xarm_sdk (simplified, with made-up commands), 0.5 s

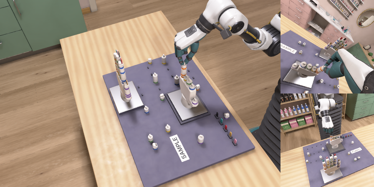R 507 -280 1067, 8 -2 -100, 95 -30 8, 0, tips 14 41 123, 16 54 125, 6 46 63, -10 42 56, -22 42 51. Base. Camera 952 329 1783, -25 -60 -76, -87 48 -9
arm.set_servo_cartesian([506.7, -280.0, 1067.1, 175.2, -0.4, 72.8])
arm.set_gripper_position(0)
arm.move_thumb(14.4, 40.6, 123.2)
arm.move_index(16.3, 54.1, 125.4)
arm.move_middle(6.4, 45.6, 62.9)
arm.move_ring(-10.3, 42.2, 56.2)
arm.move_little(-21.9, 41.9, 50.7)
base.move(0.0, 0.0, 0.0)

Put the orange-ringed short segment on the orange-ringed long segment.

arm.set_servo_cartesian([508.3, -280.9, 1065.2, 175.7, -0.6, 72.7])
arm.move_thumb(18.3, 62.9, 113.4)
arm.move_index(21.3, 29.8, 113.5)
arm.move_middle(6.3, 44.7, 63.5)
arm.move_ring(-10.5, 42.4, 56.1)
arm.move_little(-21.5, 41.9, 50.5)
base.move(0.1, 0.0, 0.0)
